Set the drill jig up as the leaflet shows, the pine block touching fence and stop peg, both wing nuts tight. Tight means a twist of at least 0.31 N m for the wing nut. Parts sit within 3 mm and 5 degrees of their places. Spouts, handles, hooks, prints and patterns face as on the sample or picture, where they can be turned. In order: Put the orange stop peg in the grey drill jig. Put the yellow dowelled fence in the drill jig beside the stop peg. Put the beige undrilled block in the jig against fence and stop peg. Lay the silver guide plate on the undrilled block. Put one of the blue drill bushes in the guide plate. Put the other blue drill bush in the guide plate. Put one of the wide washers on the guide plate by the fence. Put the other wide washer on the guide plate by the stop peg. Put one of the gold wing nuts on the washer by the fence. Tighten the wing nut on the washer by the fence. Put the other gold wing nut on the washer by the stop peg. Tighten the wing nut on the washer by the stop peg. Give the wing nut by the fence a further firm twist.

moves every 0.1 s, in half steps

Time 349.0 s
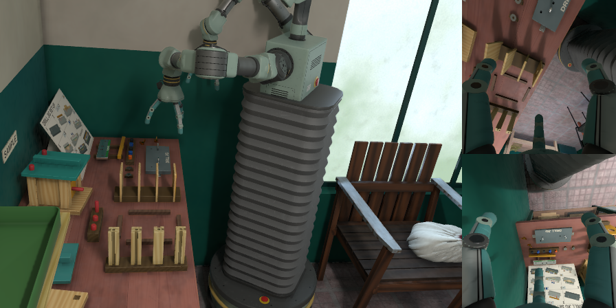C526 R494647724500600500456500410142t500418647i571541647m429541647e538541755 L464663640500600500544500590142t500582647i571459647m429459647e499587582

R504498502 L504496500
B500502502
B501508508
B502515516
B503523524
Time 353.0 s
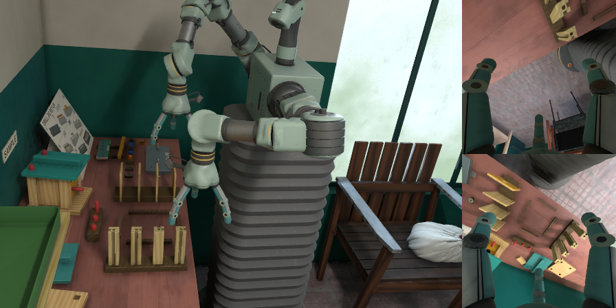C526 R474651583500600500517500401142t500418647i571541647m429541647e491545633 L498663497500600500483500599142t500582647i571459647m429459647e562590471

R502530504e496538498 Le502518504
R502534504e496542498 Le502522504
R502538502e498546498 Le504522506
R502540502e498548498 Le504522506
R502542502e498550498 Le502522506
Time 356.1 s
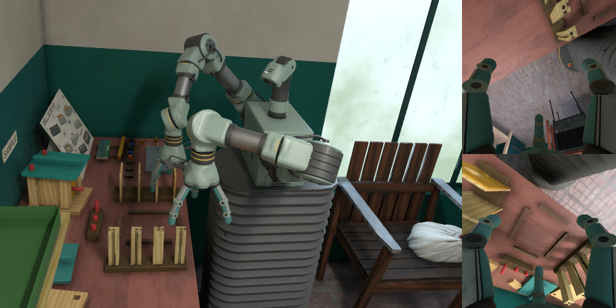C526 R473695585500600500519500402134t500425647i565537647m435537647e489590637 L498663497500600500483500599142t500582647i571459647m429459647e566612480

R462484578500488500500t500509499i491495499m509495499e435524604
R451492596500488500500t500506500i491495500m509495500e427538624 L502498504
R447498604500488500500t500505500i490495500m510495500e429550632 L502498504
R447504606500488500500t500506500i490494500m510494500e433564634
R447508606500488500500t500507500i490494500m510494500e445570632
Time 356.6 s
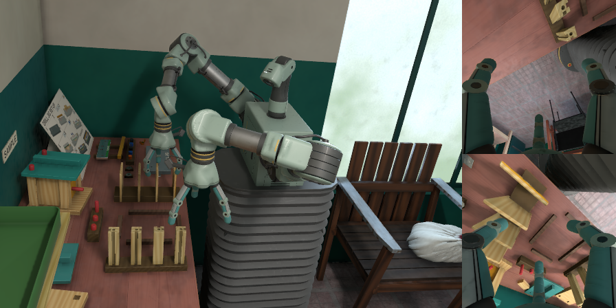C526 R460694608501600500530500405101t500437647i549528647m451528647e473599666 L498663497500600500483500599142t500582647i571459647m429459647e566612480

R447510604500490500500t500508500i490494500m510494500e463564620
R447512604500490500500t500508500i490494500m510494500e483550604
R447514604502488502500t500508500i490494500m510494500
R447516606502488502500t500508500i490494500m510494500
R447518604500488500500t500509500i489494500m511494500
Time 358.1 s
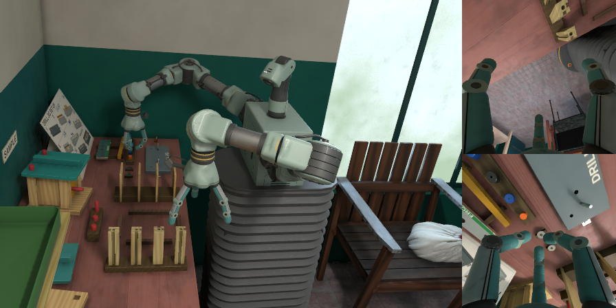C526 R422712680500600500556499417026t500476645i517510644m483510644e475636723 L498663497500600500483500599142t500582647i571459647m429459647e566612480

R468548568500490502500
R480544544500488500500e494530502
R488536526500490500500
R496520510
R500508502500498502500
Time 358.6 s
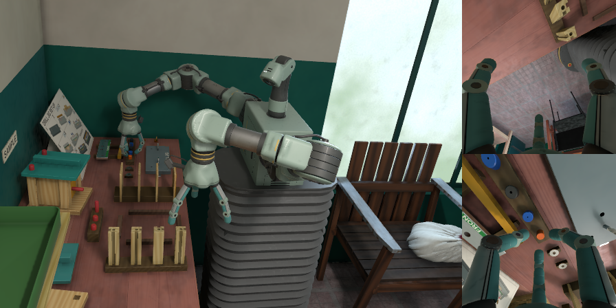C526 R418721688501600500562499422039t500473647i524514647m476514647e475643725 L498663497500600500483500599142t500582647i571459647m429459647e566612480

hold
R504498500
hold
hold
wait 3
R504494500
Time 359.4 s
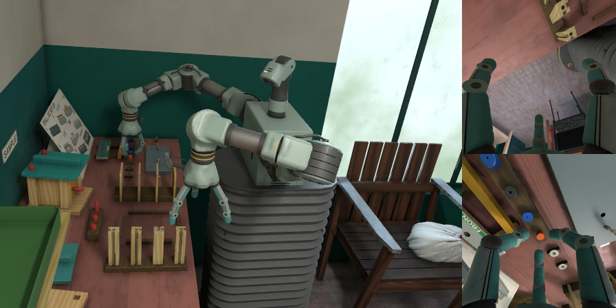C526 R418721688500600500562500422039t500473647i524514647m476514647e475643725 L498663497500600500483500599142t500582647i571459647m429459647e566612480

hold
hold
hold
R504500500
R506506500502500500500
R508514500
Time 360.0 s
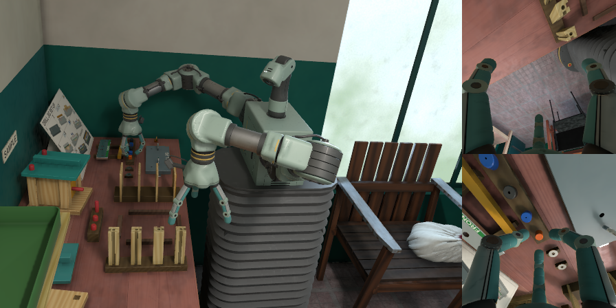C526 R419722688500600500562500422039t500473647i524514647m476514647e476643725 L498663497500600500483500599142t500582647i571459647m429459647e566612480

R506520500
R502520500
R502516500
R502508500
hold
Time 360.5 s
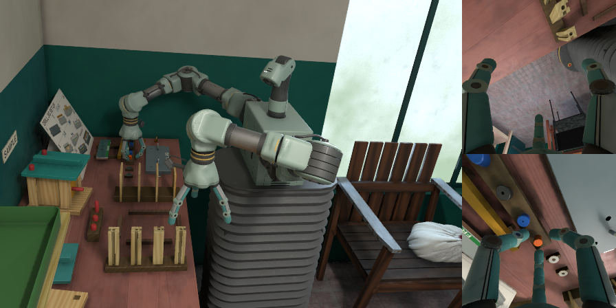C526 R419726688500600501562500422039t500473647i524514647m476514647e475646725 L498663497500600500483500599142t500582647i571459647m429459647e566612480

hold
R502498502
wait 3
R502498502t500508500i492496500m508496500
R502498504t500512500i489494500m511494500
Rt500512500i489494500m511494500
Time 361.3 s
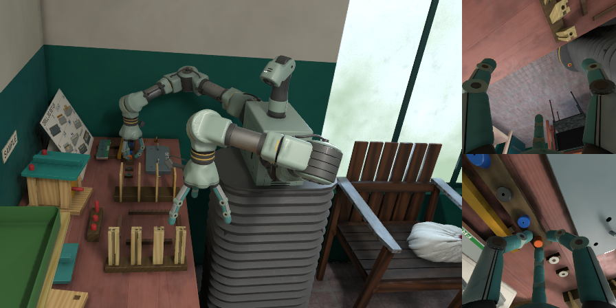C526 R419726688500600501562500422027t500479647i519511647m481511647e475646725 L498663497500600500483500599142t500582647i571459647m429459647e566612480

Rt500503499i496497498m504497498
Rt500504498i494496497m506496497
Rt500502499i498499499m502498499
Rt500504499i496498499m504497499
Rm504498499
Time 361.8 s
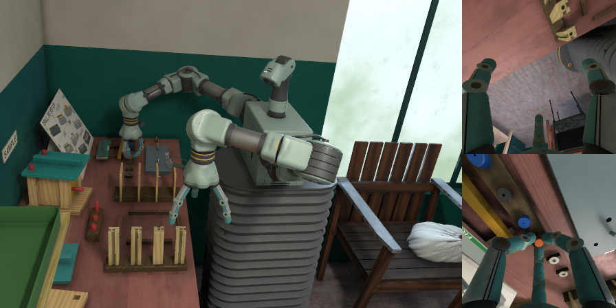C526 R419726688500600501562500422013t500485646i512507646m487507646e475646725 L498663497500600500483500599142t500582647i571459647m429459647e566612480

hold
R502496500i497498499
R502492500
R502486502
R502478502
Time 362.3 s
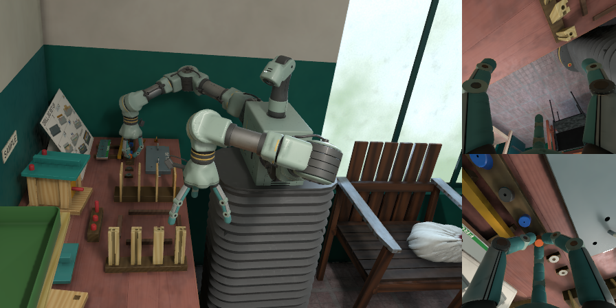C526 R419725688500600501562500422012t500486646i512507646m488507646e475645725 L498663497500600500483500599142t500582647i571459647m429459647e566612480

R506472500
R528468498500504500500
R556468496500510500500
R590478494500512500500
R610488493500512500500
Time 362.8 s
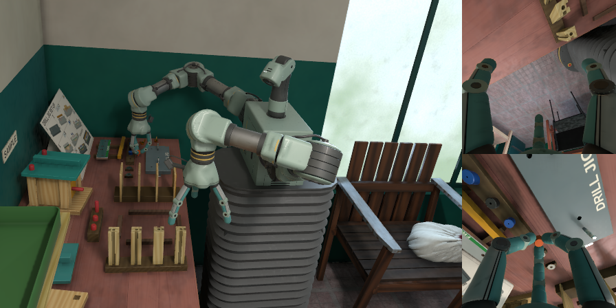C526 R430719687500600501558501418012t500486646i512507646m488507646e481642731 L498663497500600500483500599142t500582647i571459647m429459647e566612480

R614502491498514500500
R600510493498514498500t500503499i497497498m505498498
R574518494500514498500
R546520496500512498500
R524516498
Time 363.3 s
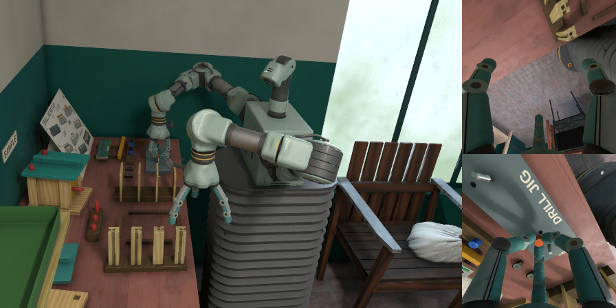C526 R449722686500600500548500413012t500485646i512507646m488507646e490643739 L498663497500600500483500599142t500582647i571459647m429459647e566612480

hold
hold
R502496500500500500500
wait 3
R502502500
R502508500
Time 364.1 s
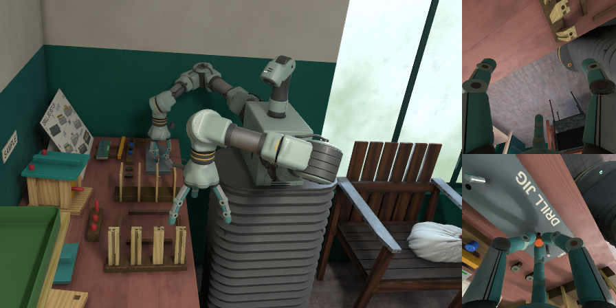C526 R449723686500600500548500412012t500485646i512507646m488507646e490644739 L498663497500600500483500599142t500582647i571459647m429459647e566612480

R502510500
R500508500
hold
R502502500
hold
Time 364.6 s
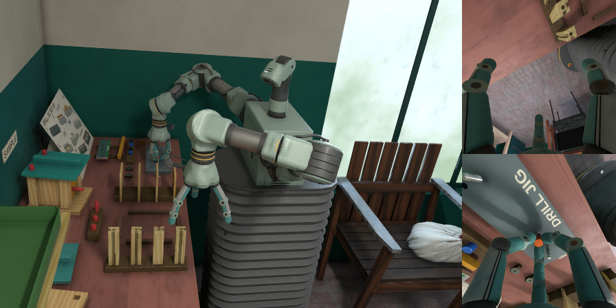C526 R449725686500600500548500412012t500485646i512506645m488507646e490645739 L498663497500600500483500599142t500582647i571459647m429459647e566612480

hold
hold
R502500502
R500500502
R500500500
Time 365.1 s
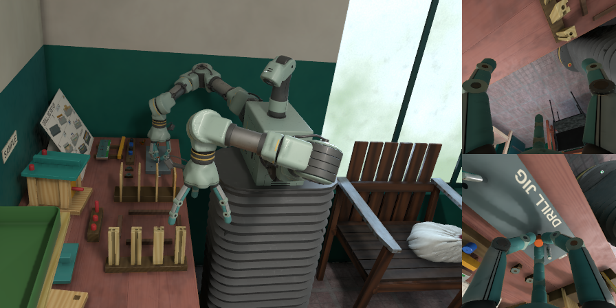C526 R449725686500600500548500412012t500485646i512506645m488507646e490645739 L498663497500600500483500599142t500582647i571459647m429459647e566612480

Ri496499499
R504500498
hold
R506500500
hold
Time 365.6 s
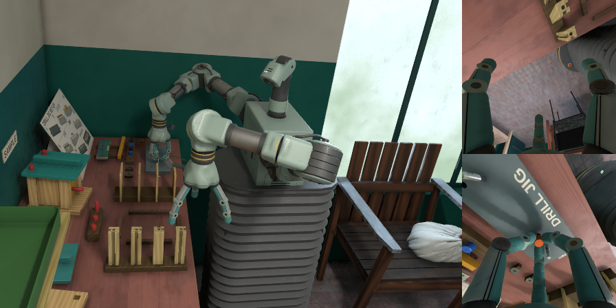C526 R449725685500600500548500412012t500486646i512507646m489507646e490645739 L498663497500600500483500599142t500582647i571459647m429459647e566612480

R504500504
hold
R502500504
hold
R500500502
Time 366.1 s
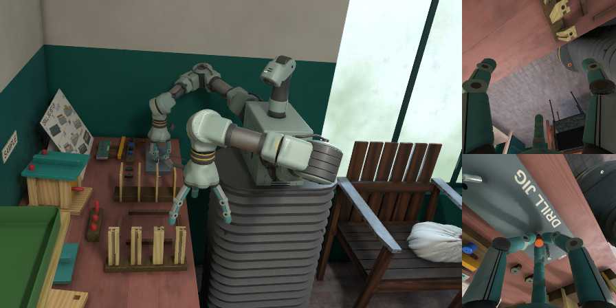C526 R449725686500600500548500412012t500486646i512507646m489507646e490645739 L498663497500600500483500599142t500582647i571459647m429459647e566612480

Rm503497498
R500500500
R502500500
hold
R504500500
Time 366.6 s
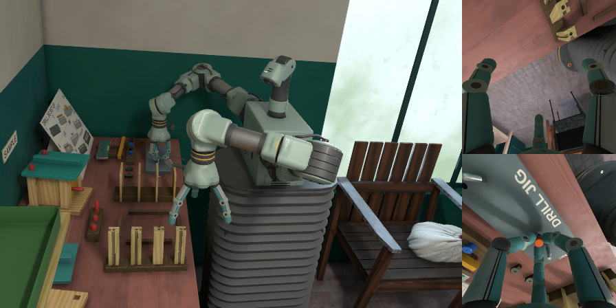C526 R449725686500600500548500412012t500486646i512507646m488507646e490645739 L498663497500600500483500599142t500582647i571459647m429459647e566612480

hold
hold
hold
Rt500508496i489495494m510494494
Rt500516492i480489487m519489488
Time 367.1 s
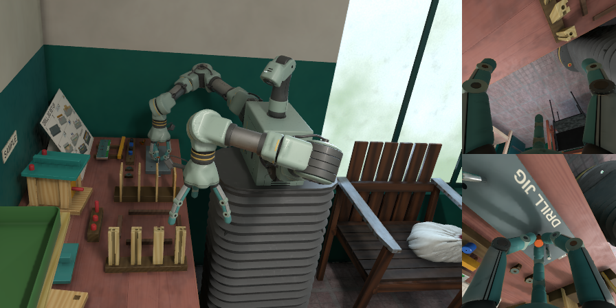C526 R449725686500600500548500412011t500486646i511506645m489506645e490645739 L498663497500600500483500599142t500582647i571459647m429459647e566612480

Rt500522487i474485480m526485480
hold
hold
hold
R502500500
R502502500
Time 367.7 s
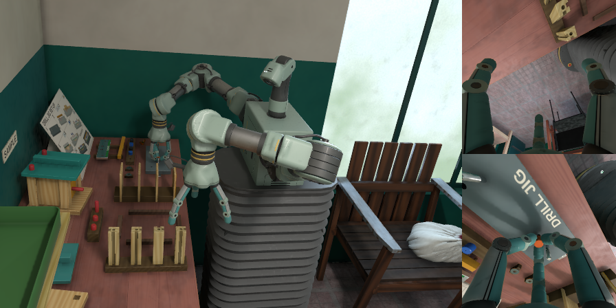C526 R449725686500600500548500412009t500487645i510506645m489506645e490645739 L498663497500600500483500599142t500582647i571459647m429459647e566612480

R502506500
R502510500
R502514502
R502518502
R502522502i476486482m525487482
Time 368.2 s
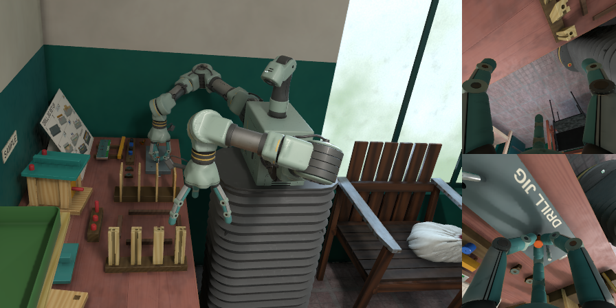C526 R449725686500600500548500412008t500487645i510505644m489505644e490645739 L499663497500600500483500599142t500582647i571459647m429459647e566612480

R504524502
R504526502
hold
R504522500
R504516500
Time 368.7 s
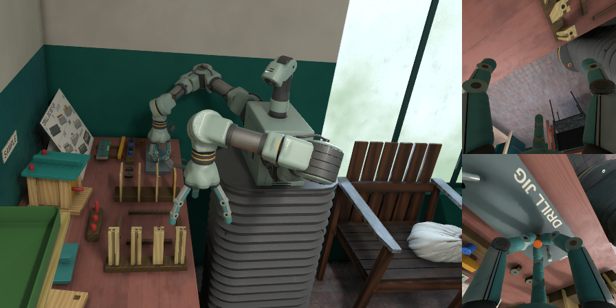C526 R449726686499600500548500412008t500486646i510504643m490504643e490646739 L499663497500600500483500599142t500582647i571459647m429459647e566612480

R504510500
R504508502
R504508502
hold
R504508500
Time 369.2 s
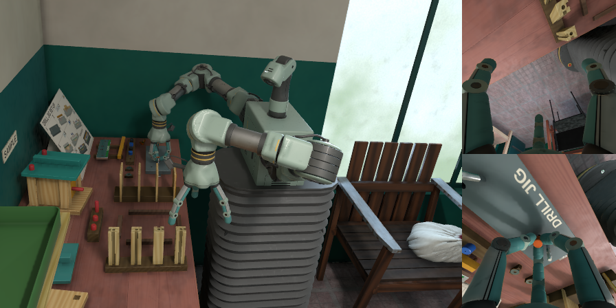C526 R449726686500600500548500412008t500486646i510505644m490505644e490645739 L498663497500600500483500599142t500582647i571459647m429459647e566612480

hold
hold
R502498502500500500500
hold
hold
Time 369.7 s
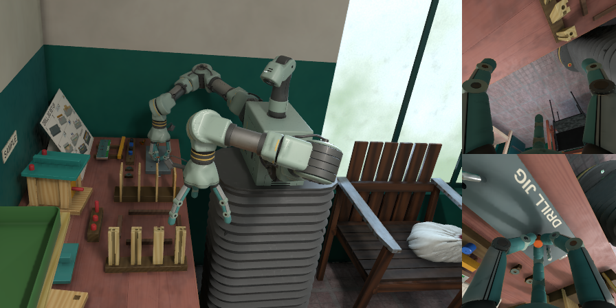C526 R449725686500600500548500412009t500486646i510505644m489505644e490645739 L498663497500600500483500599142t500582647i571459647m429459647e566612480

Rm525486482
R502498500
hold
hold
R502498502
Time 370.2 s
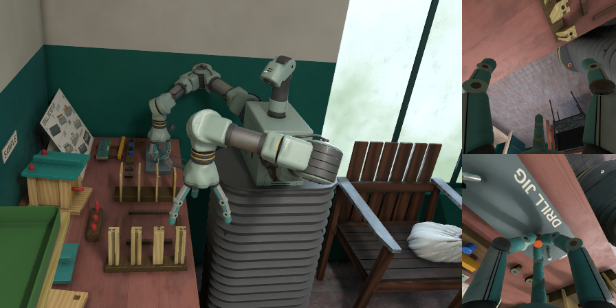C526 R449725686500600500548500412009t500486646i510506644m489505644e490645739 L498663497500600500483500599142t500582647i571459647m429459647e566612480

Rt500515492i482489489m519490488
Rt500505498i495497497m506497497
Rt500499500i501500500m499500500
Rt500498500i502501500m498501500
Rt500498499
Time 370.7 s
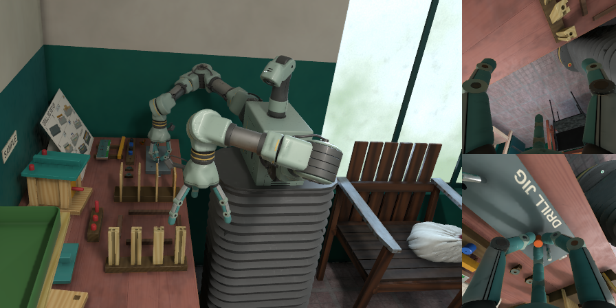C526 R449725686500600500548500412013t500484646i512507645m487506645e490645739 L498663497500600500483500599142t500582647i571459647m429459647e566612480

hold
hold
hold
R502500500
R502504500
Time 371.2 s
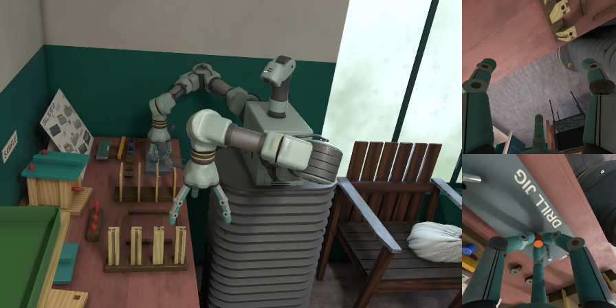C526 R449725686500600500548500412015t500483645i512507645m487506645e490645739 L498663497500600500483500599142t500582647i571459647m429459647e566612480

R502508500
R502504500
R502496500
R504480502
R504470502
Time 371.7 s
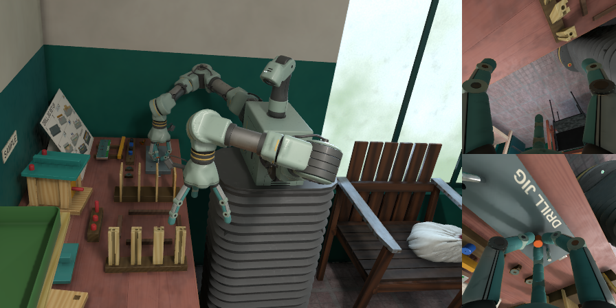C526 R449725686500600500548500412015t500483645i512507645m486506645e490645739 L498663497500600500483500599142t500582647i571459647m429459647e566612480

R504474502
R502486500
Rt500499501i502501501m499501501
Rt500498501i503502501m498502501
Ri503502502m499502502
Rt500503501i498499501m503500501
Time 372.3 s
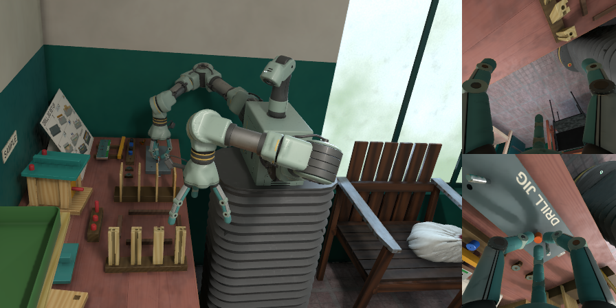C526 R449722686500600500548500412019t500482646i515508646m485508646e491644740 L498663497500600500483500599142t500582647i571459647m429459647e566612480

hold
Rt500504500i496498500m505498500
Rt500505500i496498500m505497500
Rt500505500i496498500
Rt500503500i496498500m500499500
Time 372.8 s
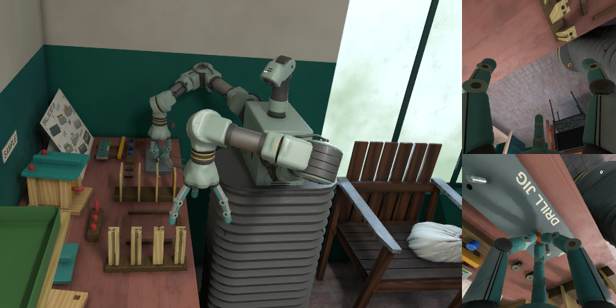C526 R449722686500600500548500412009t500487647i510506647m490506647e491644740 L498663497500600500483500599142t500582647i571459647m429459647e566612480

Rt500499499i496497500
Rt500499499i496497500
Rt500508497i493496496m510494495
hold
R500504502i494497495m509495496
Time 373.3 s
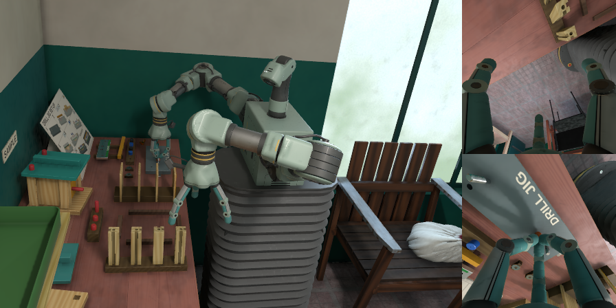C526 R449722686500600500548500412001t500491646i507504646m492505646e491644740 L498663497500600500483500599142t500582647i571459647m429459647e566612480

R500510502m507496496
R502516502t500505498i494496496m508495496
R502522502t500506497i492496495m509494495
R504528502i491495495m510494494
R504530502t500507496i490494494m511493493
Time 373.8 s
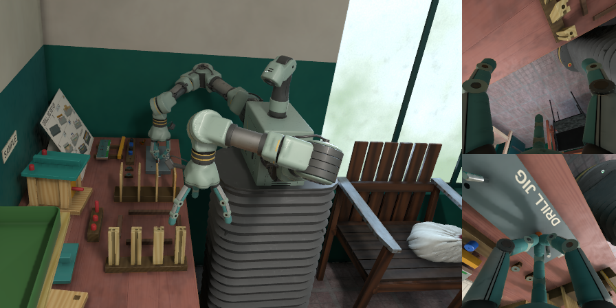C526 R449724685499600500548501412001t500491646i507504645m492505646e490645739 L498663497500600500483500599142t500582647i571459647m429459647e566612480

R504530504t500508495i489494493m512493492
R504530504t500509496i488493493m513492492
R502532504t500510495i487492492m514491491
R502532504t500511495i486492491m515491490
R502526504i485491490m516490489
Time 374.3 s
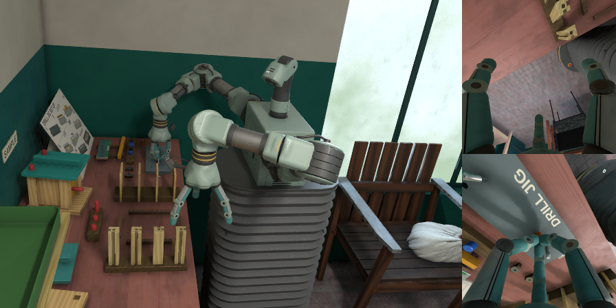C526 R449724685498600500548501412001t500491645i507504645m492505646e490645739 L499663497500600500483500599142t500582647i571459647m429459647e566612480

R502514504t500512494i484491489m517489489
R502502504t500513493i483490488m518489487
R502490504t500514493i482489488m519488487
R502478504t500514492i481489486m520488485
R502464502t500515491i480488485m521487484
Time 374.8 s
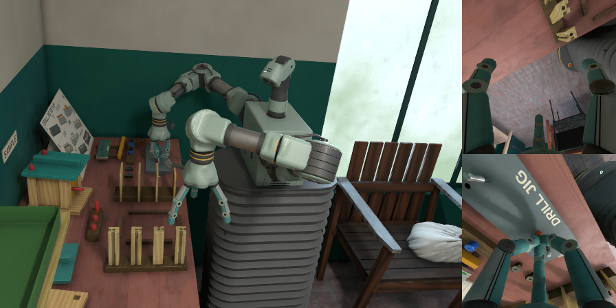C526 R449722686500600500548500412000t500494644i506503645m494504645e490645739 L498663497500600500483500599142t500582647i571459647m429459647e566612480

R504466502
R504480500t500514492i481489485m520488485
Rt500499503i499500502m501499502
Rt500500503i499499502
Rt500502501i498499501m502498501
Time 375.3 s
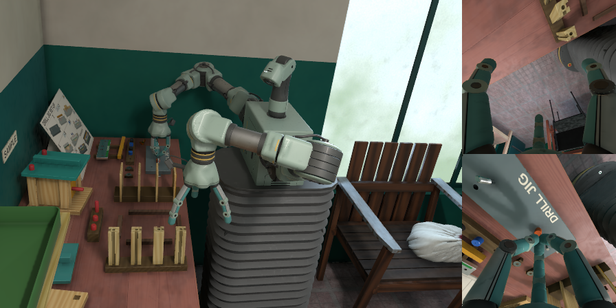C526 R449719686500600500548500412000t500492647i507504648m493504648e491643740 L498663497500600500483500599142t500582647i571459647m429459647e566612480

Rt500510495i487493492m513492492
Rt500518490i478487484m522487484
R502502502t500511494i486492491m514492491
R502510502t500504498i494497497m506496497
R500516502t500503498i495497497m505497497
R500518500i495497497
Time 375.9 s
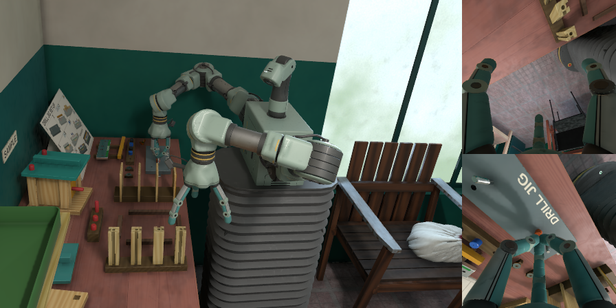C526 R449721686500600500548500412000t500493647i506504647m494504648e491644740 L498663497500600500483500599142t500582647i571459647m429459647e566612480

R502516500
R504516500
R504514498t500504498
R504516500
R504522500t500507496i490495494m511494494
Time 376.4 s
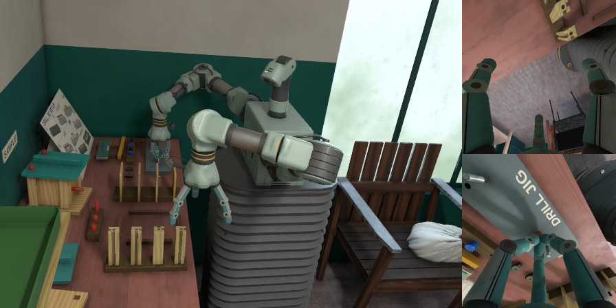C526 R449724686499600500548501412000t500493647i506504647m493504647e490645739 L499663497500600500483500599142t500582647i571459647m429459647e566612480

R504528500t500508496i489494493m512494493
R504530502t500509496i488493493m513493493
Rt500509496i486491491m514491491
R504520504t500510496i485491491m515491491
R504508504t500511495i484490490m516490490
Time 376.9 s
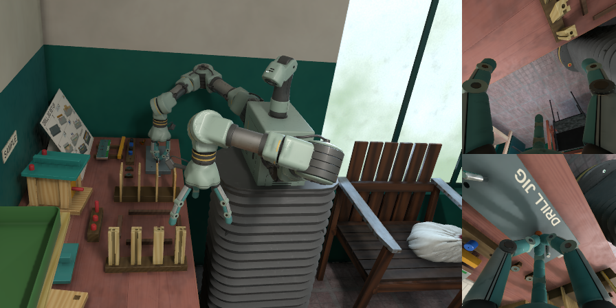C526 R449724685499600501548501412000t500494645i507504647m494504647e490646739 L499663497500600500483500599142t500582647i571459647m429459647e566612480

R504494504t500512495i483489489m517489489
R504482504t500512494i482489488m518489488
R504468504t500513493i481488487m519488487
R504458502
R502466500t500514492i481488487m519488486
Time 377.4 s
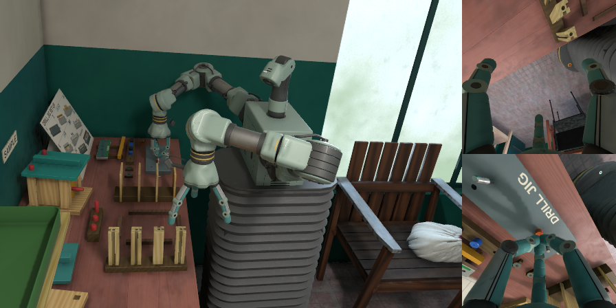C526 R449720686500600500548500412000t500495646i506504647m494504647e491644740 L498663497500600500483500599142t500582647i571459647m429459647e566612480

Rt500515491i480488485m520488485
Ri479487484m521487484
Rt500516490i478487483m522486483
Rt500517489i477486482m523486482
Rt500513492i482489487m518489487
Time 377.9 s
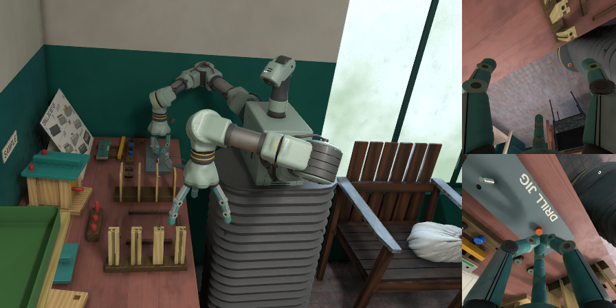C526 R449717686500600500548500412000t500495646i506504647m495504647e491643740 L498663497500600500483500599142t500582647i571459647m429459647e566612480

Rt500506497i491494494m510494494
Rt500502499i495497497m505497497
Rt500502498i495498497
Rm505497497
hold
R502496502t500502498i496498497m504498497
R502494502t500494500i503502499m497502499
R500490502500494500500t500484501i513508500m487508500
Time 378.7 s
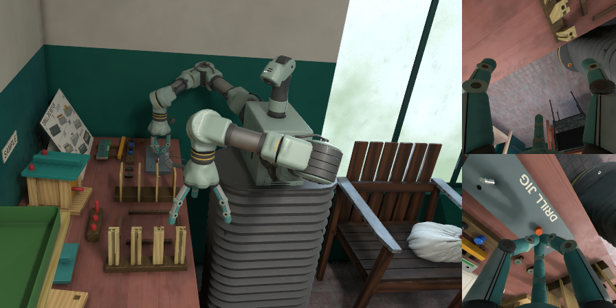C526 R449717686500600500548500412000t500492646i507504647m493504647e492643740 L498663497500600500483500599142t500582647i571459647m429459647e566612480

R494484506500482500500t500481501i516510500m483510500
R482480514500470500500
R468480524500462500500m492505500
R454484532500460500500m497502500
R442490540500460500500i501500500m499500500
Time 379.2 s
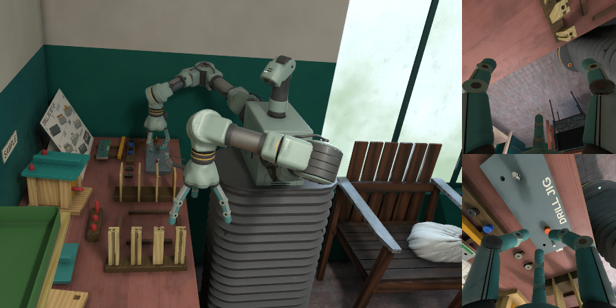C526 R443714690500600500567500426038t500473647i523514647m477514647e491643740 L498663497500600500483500599142t500582647i571459647m429459647e566612480

R434494544500460500500
R432498548500460502500t500501500i500499500m500499500
R432502548500460502500
R432504548500460502500e472504478
R430506546500460500500e466506472
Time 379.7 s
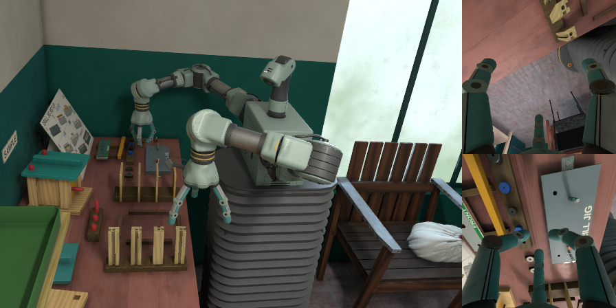C526 R427714700500600500587500451037t500474647i523513647m477513647e487645737 L498663497500600500483500599142t500582647i571459647m429459647e566612480

R432510546502460500500
R434514544500460502500
R438518544500460502500
R444518540500460502500
R456520532502460502500
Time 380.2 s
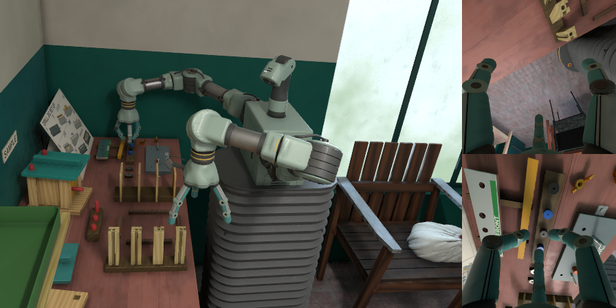C526 R411718711501600499598499482037t500474647i523513647m477513647e478649729 L498663497500600500483500599142t500582647i571459647m429459647e566612480

R468520524502460502500
R480520514500460502500
R490516508500466502500
R498508502500480502500
hold
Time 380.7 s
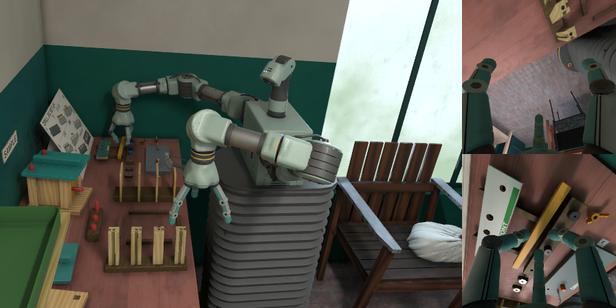C526 R406723714500600500600500510037t500474647i523513647m477513647e475654726 L498663497500600500483500599142t500582647i571459647m429459647e566612480

R502498500
hold
hold
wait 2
R502498496t500498500i502501500m499501500
R500498492
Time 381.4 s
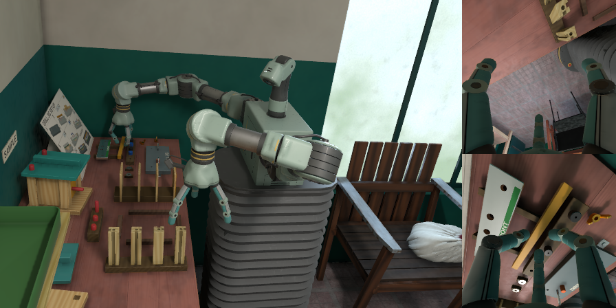C526 R406723714500600500599500510037t500474647i523513647m477513647e475654726 L498663497500600500483500599142t500582647i571459647m429459647e566612480

R500500492
hold
hold
R502496500
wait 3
R502508500
